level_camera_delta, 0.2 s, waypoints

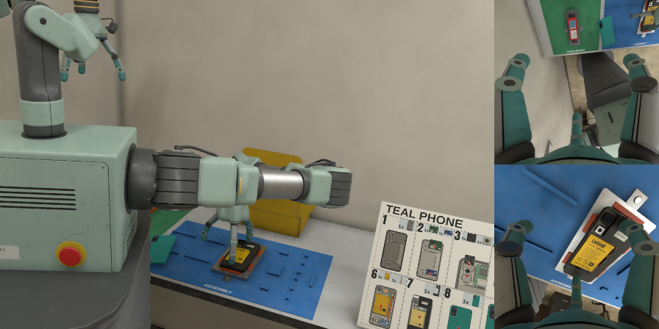R -7 625 1067, -6 100 2, 93 6 -35, 138, tips 0 -78 147, 67 38 147, -65 38 147. L -398 171 1110, 0 100 0, 100 0 7, 142, tips 0 82 147, 71 -41 147, -71 -41 147. Base. Camera 666, 2 33 94, 100 -7 0

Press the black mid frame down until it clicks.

R502501499499500498485t500505500i493496500m508495500 L500500500500500500500 B500500500
